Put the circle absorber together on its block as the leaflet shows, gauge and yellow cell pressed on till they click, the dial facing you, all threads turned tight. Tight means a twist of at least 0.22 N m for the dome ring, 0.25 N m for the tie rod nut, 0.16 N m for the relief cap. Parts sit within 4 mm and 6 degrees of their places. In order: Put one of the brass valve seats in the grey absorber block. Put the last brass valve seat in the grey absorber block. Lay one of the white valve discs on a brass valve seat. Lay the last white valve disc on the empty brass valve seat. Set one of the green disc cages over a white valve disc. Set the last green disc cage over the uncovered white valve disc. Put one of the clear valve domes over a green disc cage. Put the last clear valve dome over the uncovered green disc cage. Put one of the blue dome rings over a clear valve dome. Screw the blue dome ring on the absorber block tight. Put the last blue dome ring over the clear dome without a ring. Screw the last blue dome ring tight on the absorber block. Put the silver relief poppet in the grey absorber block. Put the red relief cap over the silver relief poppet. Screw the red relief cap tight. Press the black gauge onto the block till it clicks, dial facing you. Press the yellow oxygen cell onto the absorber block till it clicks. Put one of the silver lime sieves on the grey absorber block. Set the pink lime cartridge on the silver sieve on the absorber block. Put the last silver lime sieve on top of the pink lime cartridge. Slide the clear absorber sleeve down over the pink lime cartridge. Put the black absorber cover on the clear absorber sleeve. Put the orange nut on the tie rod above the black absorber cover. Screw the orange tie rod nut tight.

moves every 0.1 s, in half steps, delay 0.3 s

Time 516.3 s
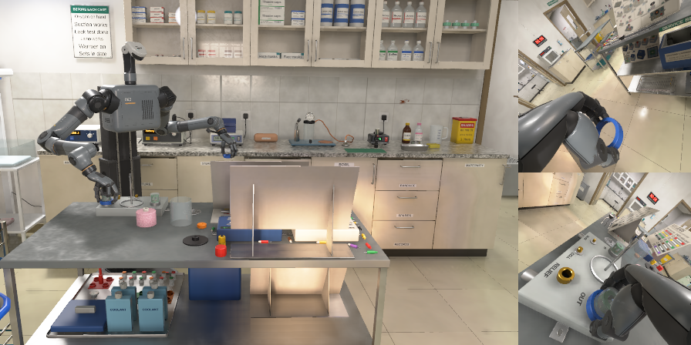C514 R328650712499600499600501498053t517513624i527582625m506582625r487540567e242595773 L453637914500600501417499556050t516487623i527420625m506421624r486457556e345598936

R500500500500538500500t501515498i499492499 Li501508499m499509498
R500500500500566500500t501516498i499491500m500491499r500500497 Li501508499m499509498
R499500501500576500500r500500497e513546571 Li501508499m499509498
R500500500500578500500 Li501507499m499509498
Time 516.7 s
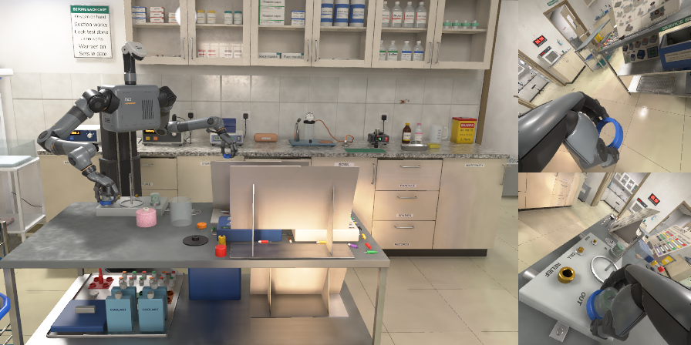C514 R328650712499600500599501484050t517514623i527581624m506580624r487540564e242596776 L453637914500600501417499556050t516487623i527420625m506421624r486457556e345598936

R500500500499580501500i499491499m500491498r500500497 Li501507499m499509498
R500500500499580501500 Li501507499m499509498
R500500500499578501500 Li501508500m499509498
R500500500499572501500t502516498r500501498 Li501508500m499509498
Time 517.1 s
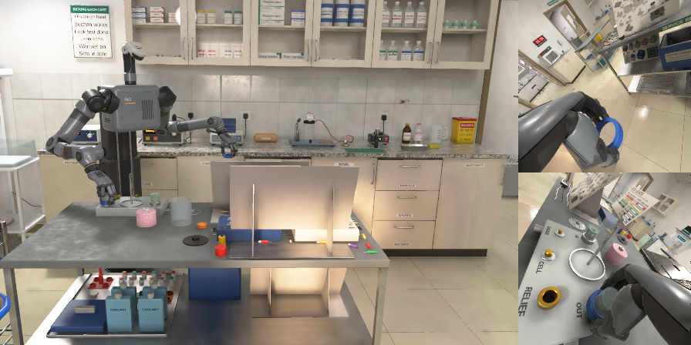C514 R328650712499600500573501432050t516514624i527580625m506580625r487540561e248607791 L453637914500600501417499556050t516487623i527420625m506421624r486457556e345598936

R500500500499546501500 Li501508499m499509498
Li501508499m499509498
Rr500501499 Li501508499m499509498
Li501507499m499509498
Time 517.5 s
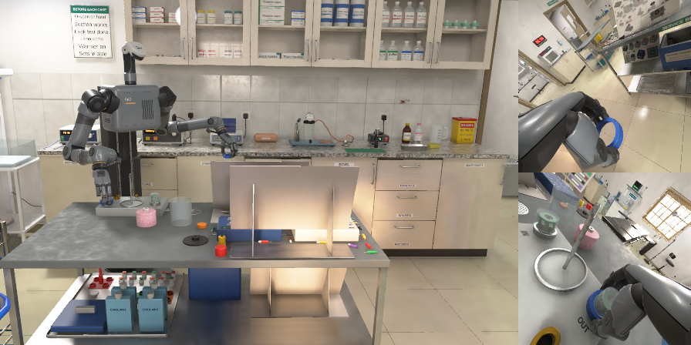C514 R328650712499600500531500405049t516514624i527580625m506580625r487541558e261616801 L453637914500600501417499556050t516487623i527420625m506421624r486457556e345598936

R500498500500502500500t502520497i499490499m500490498r500501499 Li501507499m499509498
R500498500500510500500t503530493i499485498m500485496 Li501507499m499509498
R500500500500518500500t503532492i499484497m500484496 Li501508500m499509498
R500498500500522500500t503533492i499483497m500483496 Li501508500m499509498
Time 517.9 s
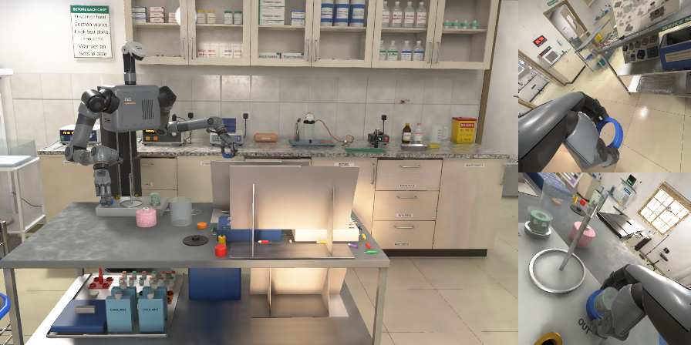C514 R328650712499600500530500405049t517514624i527580625m506580625r487542557e262616801 L453637914500600501417499556050t516487623i527420625m506421624r486457556e345598936

R500498500500520500500 Li501508499m499509498
R499500499500512500500 Li501508499m499509498
Li501508499m499509498
Li501507499m499509498
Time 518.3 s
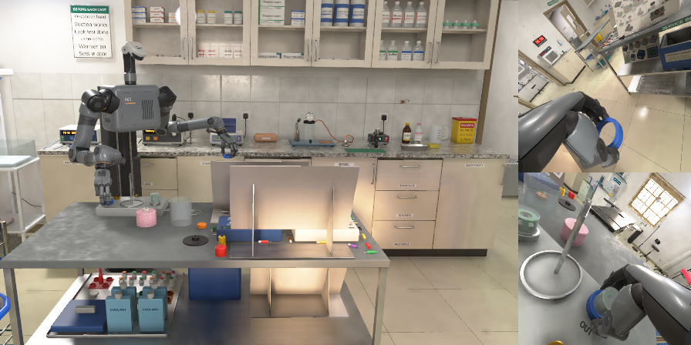C514 R328650712499600500516500401048t516515624i527580625m506579625r486543557e266617803 L453637914500600501417499556050t516487623i527420625m506421624r486457556e345598936

Li501507499m499509498
R500498500500502500500 Li501507499m499509498
R500498500500510500500 Li501508500m499509498
R500500500500518500500e507502496 Li501508500m499509498
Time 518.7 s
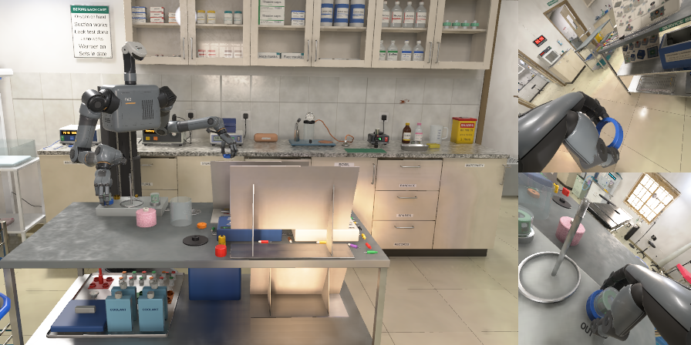C514 R328651712499600500514501401048t516515624i527580625m506579625r486543557e267618803 L453637914500600501417499556050t516487623i527420625m506421624r486457556e345598936

R500500500500522500500e499498487 Li501508499m499509498
R500500500500522500500 Li501508499m499509498
R499500499500514500500 Li501508499m499509498
Lt502483498i501507499m499509498
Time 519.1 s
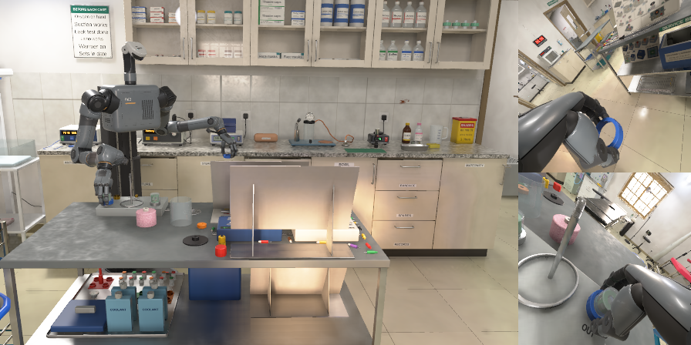C514 R328650712499600500503500400048t516515624i527580625m506579625r486543557e268618802 L453637914500600501417499556050t516487623i527420625m506421624r486457556e345598936

Li501507499m499509498
Li501508499m499509498
R499498501500502500500 Li501508500m499509498
R500498500500510500500e504502499 Li501508500m499509498
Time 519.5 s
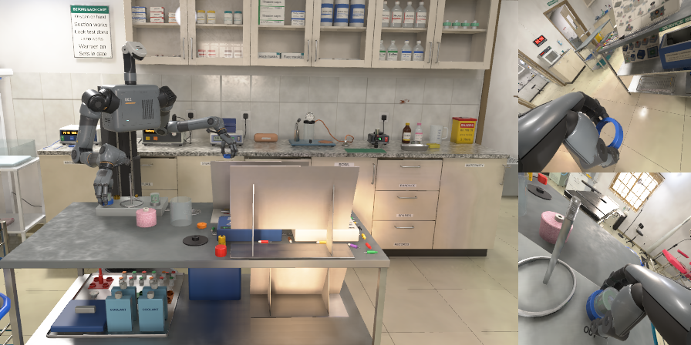C514 R328651712499600501496500400048t516515624i527579625m506579625r486543557e269618802 L453637914500600501417499556050t517487623i527420625m506421624r486457556e345598936

R500500500500518500500e503502489 Li501508499m499509498
R500500500500522500500e499500482 Li501508499m499509498
R500500500499522501500 Li501508499m499509498
Li501507499m499509498
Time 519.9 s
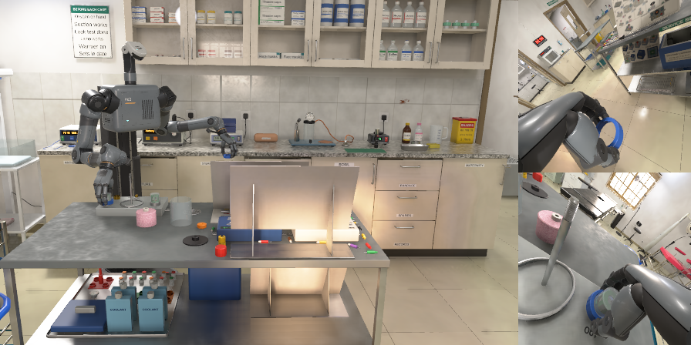C514 R328650712499600501489500401048t516515624i527580625m506579625r486543557e270618801 L453637914500600501417499556050t517487624i527420625m506421624r486457556e345598936

R497498500500504500500 Li501507499m499509498
Li501508499m499509498
Li501508499m499509498
R499500499500502500500t505533491 Li501508500m499509498
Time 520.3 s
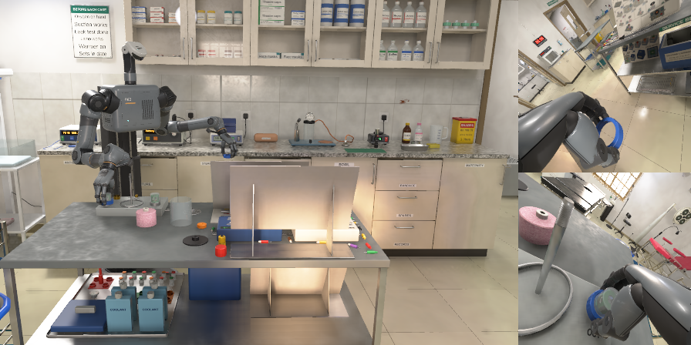C514 R328650712498600500479500402048t516515624i527580625m506579625r486543557e271619799 L453637914500600501417499556050t517487624i527420625m506421624r486457556e345598936

R499500499500510500500 Li501508500m499509498
R499500501500520500500 Li501508499m499509498
R500500500500522500500e510502487 Lt501483498i501508499m499509498
R500500500500522500500e497498477 Li501508499m499509498
R499498499500514500500 Li501507499m499509498
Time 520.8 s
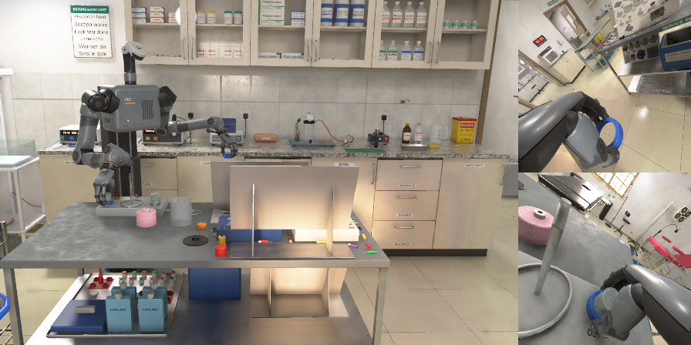C514 R328650712499600500474500403048t517515624i527580625m506579625r486543557e274619799 L453637914500600501417499556050t517487624i527420625m506421624r486457556e345598936

Li501507499m499509498
Li501508499m499509498
Li501508500m499509498
R497500500500502500500 Li501508500m499509498
